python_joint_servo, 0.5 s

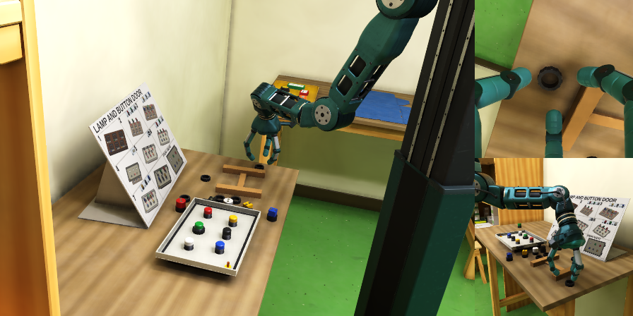R joints 62 17 74 -36 -72 -114, 226 -408 49, -1 0 -100, 54 84 0, 52, tips 0 -34 152, 30 17 152, -30 17 152. Torso joints 844. Base. Camera 682 971 696, -24 -88 -42, -97 22 9
arm.servo_j([1.082, 0.297, 1.285, -0.633, -1.265, -1.987])
arm.gripper.move(0.052)
arm.move_thumb(0.000, -0.034, 0.152)
arm.move_index(0.030, 0.017, 0.152)
arm.move_middle(-0.030, 0.017, 0.152)
torso.move(0.844)
base.move(0.000, 0.000, 0.000)

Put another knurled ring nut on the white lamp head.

arm.servo_j([1.083, 0.322, 1.174, -0.638, -1.178, -1.941])
arm.gripper.move(0.053)
